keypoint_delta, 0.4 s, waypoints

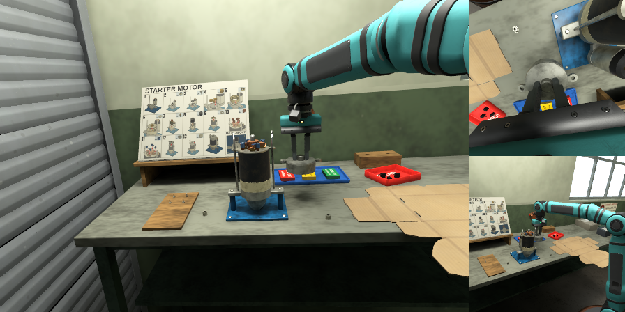R 179 245 799, 0 100 0, -99 0 15, 23. Camera 385, -2 28 96, 100 8 0

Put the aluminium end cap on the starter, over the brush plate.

R417364490478500504523500496
